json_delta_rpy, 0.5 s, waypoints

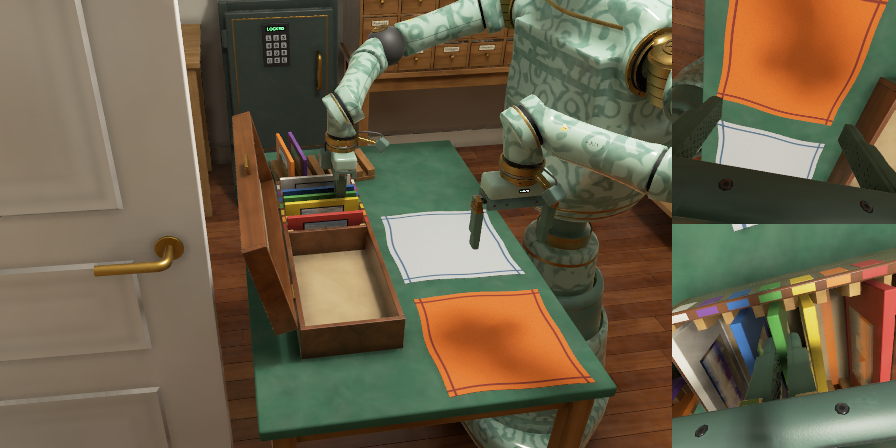R 523 -127 903, 3 0 -100, 19 98 0, 8. L 368 274 1019, -1 -1 -100, 98 -18 -1, 110. Base. Camera 965 1039 1657, -29 -78 -55, -94 35 0

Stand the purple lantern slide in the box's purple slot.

{"right": {"position": {"x": 1.5, "y": -0.7, "z": 0.5}, "grip": 0.17}, "left": {"position": {"x": 0.5, "y": 0.0, "z": -0.2}}}
